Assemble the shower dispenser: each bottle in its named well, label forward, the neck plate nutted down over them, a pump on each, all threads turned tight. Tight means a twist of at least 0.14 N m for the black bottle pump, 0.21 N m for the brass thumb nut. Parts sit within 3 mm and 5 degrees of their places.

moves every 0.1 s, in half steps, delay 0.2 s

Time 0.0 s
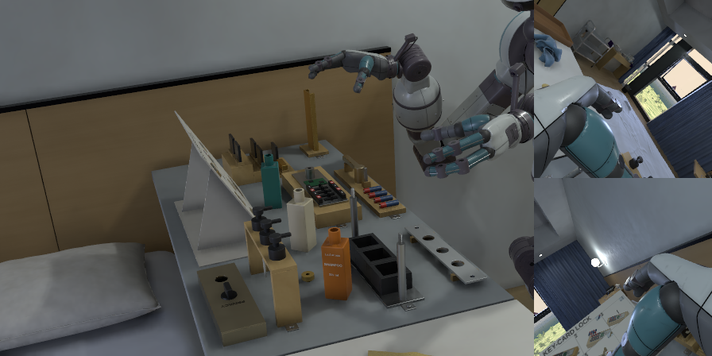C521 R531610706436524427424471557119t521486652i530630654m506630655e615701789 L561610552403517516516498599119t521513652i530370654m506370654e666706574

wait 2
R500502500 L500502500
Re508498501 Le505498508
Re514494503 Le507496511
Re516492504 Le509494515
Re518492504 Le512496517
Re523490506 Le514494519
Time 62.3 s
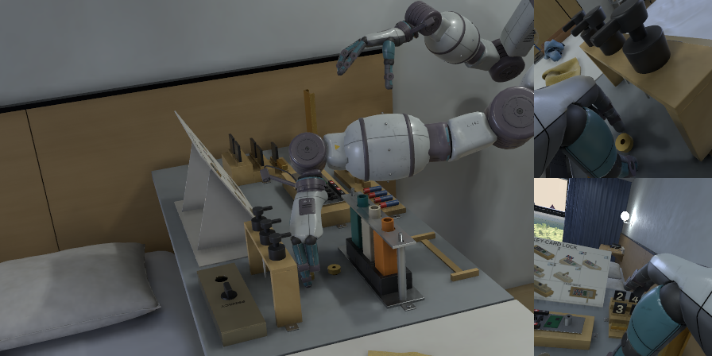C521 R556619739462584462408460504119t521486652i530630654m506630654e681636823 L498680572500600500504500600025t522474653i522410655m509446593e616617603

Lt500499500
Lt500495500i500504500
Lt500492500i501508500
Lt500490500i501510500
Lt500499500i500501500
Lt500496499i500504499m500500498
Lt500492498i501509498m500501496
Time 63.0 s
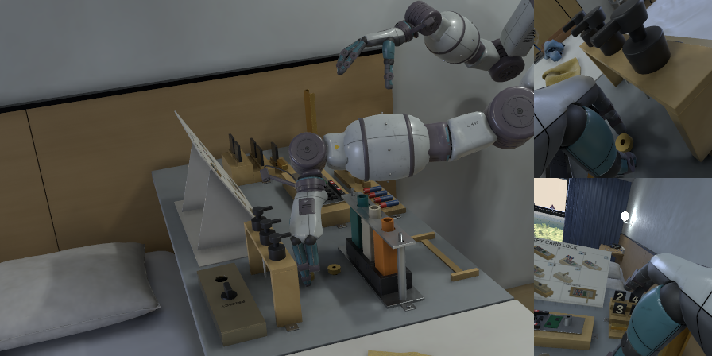C521 R556619739462584462408460504119t521486652i530630654m506630654e681636823 L498679572500600500504501600015t522467653i523418655m509446593e616617603

Lt501489498i502511498
Li501508498m500500496
L502496500i501508498m500500496
L502490498i501509498m500500496
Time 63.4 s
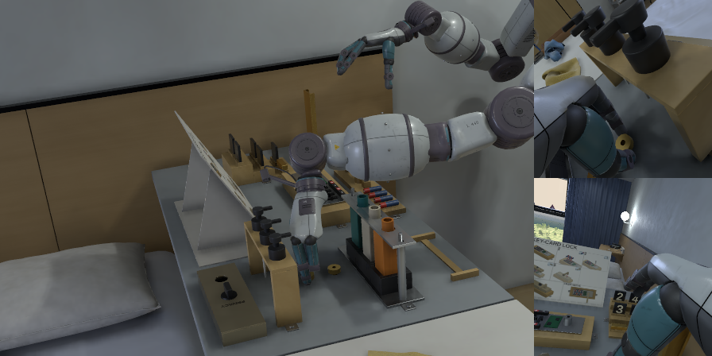C521 R555619739462584462408460504119t521486652i530630654m506630654e681636823 L498680572500600500504501600010t522464653i523421654m509446590e616617603

L508472495m500500496
L513452491
L527432483500502500500t500491498m500500496
L542420474500504500500
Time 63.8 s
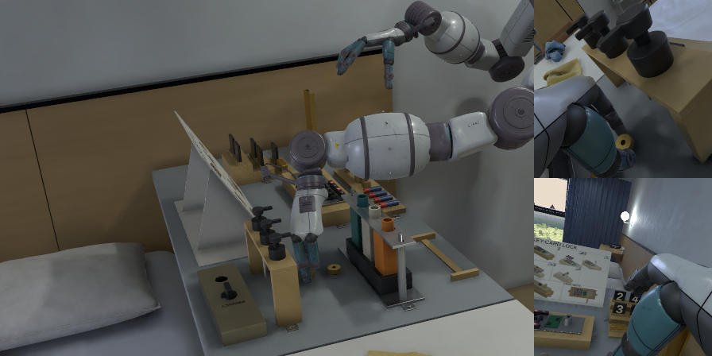C521 R555619739462584462408460504119t521486652i530630654m506630654e681636823 L498677572500600499504501600010t522463653i523421655m509446585e616617602

L557416465500506500500m500499497
L566418458502508500500
L574424453502508498500e565502422
L580430450502508498500m500499498e569498419
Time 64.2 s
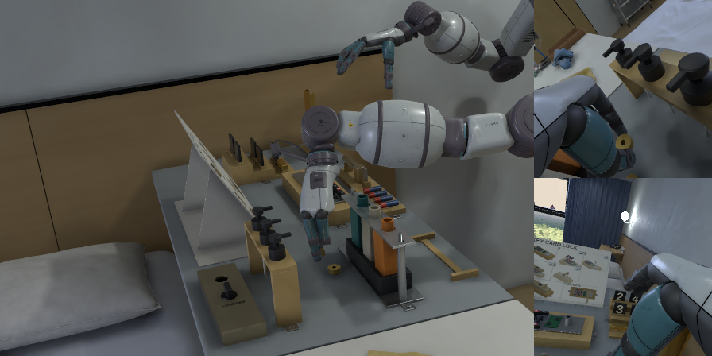C521 R555619739462584462408460504119t521486652i530630654m506630654e681636823 L506662567499600499507501600010t522463653i523421655m509446581e625619592

L583432448500510498500
L585436448500510498500
L585446446502508498500
L583460448502508498500
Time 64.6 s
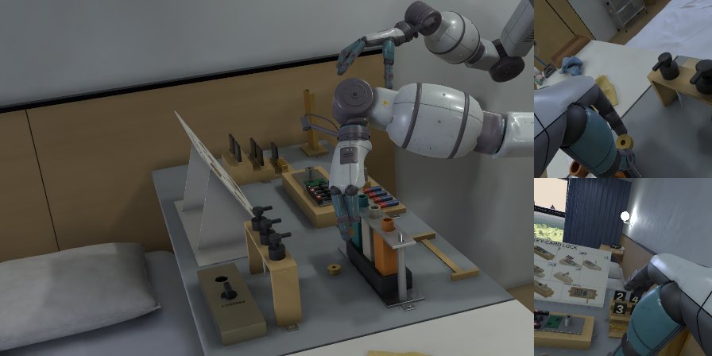C521 R555619739462584462408460504119t521486652i530630654m506630654e681636823 L522648558499600499513501599011t522463653i523421655m509444578e639620576

L576478453502508498500
L561492462500508498500e566490456
L540504474
L521510486
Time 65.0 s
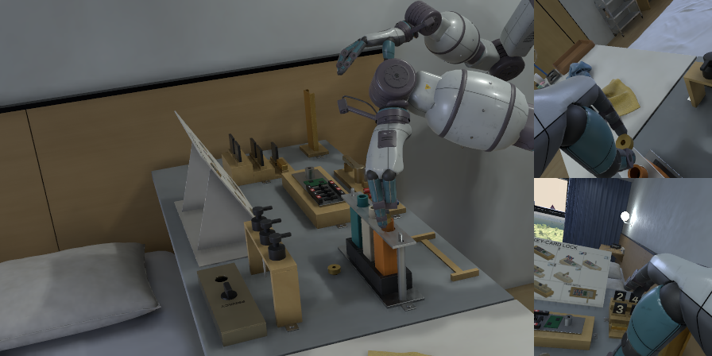C521 R556619739462584462408460504119t521486652i530630654m506630654e681636823 L538639548499600499519501598011t522463653i523421655m509444578e655619564

L508510495
hold
hold
hold
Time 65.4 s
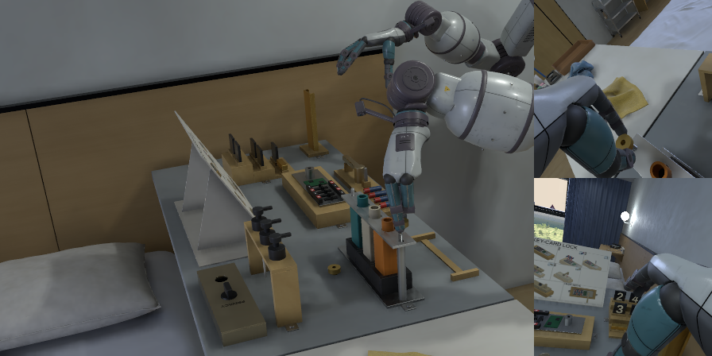C521 R556619739462584462408460504119t521486652i530630654m506630654e681636823 L544640544499600499521501598011t522463653i523421655m509444578e661618560

hold
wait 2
L498502498
L496504496
L496506496
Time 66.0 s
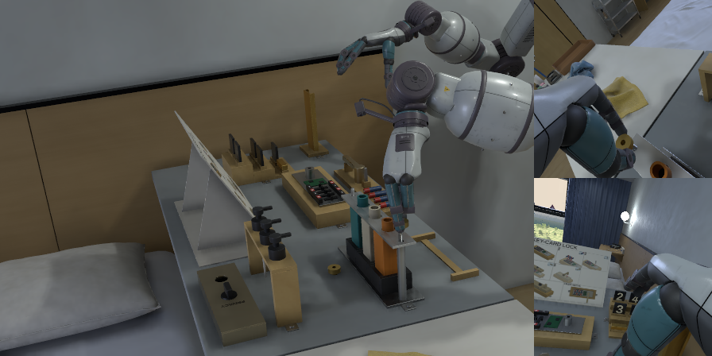C521 R555619739462584462408460504119t521486652i530630654m506630654e681636823 L544640544499600499521501598011t522463653i523421655m509444578e661618560

L498510498
L500512498
L500512500
L500510500
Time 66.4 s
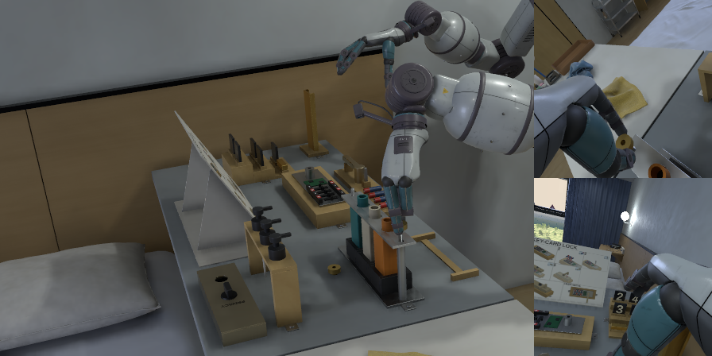C521 R555619739462584462408460504119t521486652i530630654m506630654e681636823 L543641544499600499521501598011t522463653i523421655m509444578e661618561

L500510500
L500510500
L500510500
L500512500
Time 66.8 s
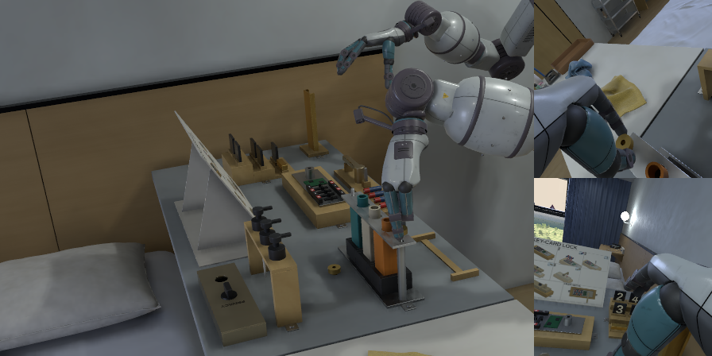C521 R555619739462584462408460504119t521486652i530630654m506630654e681636823 L543644544500600499521501598011t522463653i523421655m509444578e661619561

L500510500
L500506500
L500500500
hold
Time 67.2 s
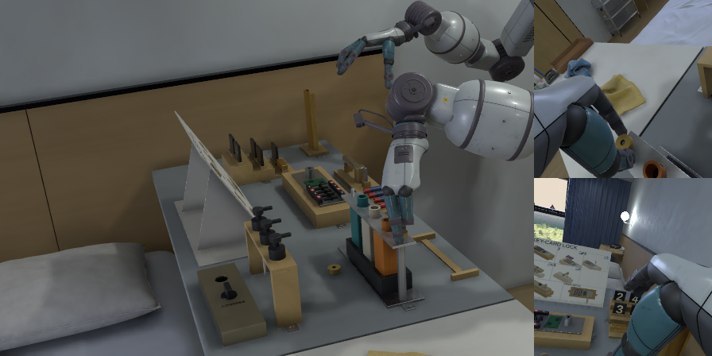C521 R556618739462584462408460504119t521486652i530630654m506630654e681636823 L543645544499600499521501598011t521463653i523421655m509444578e662620561

hold
Lt501491498
hold
hold
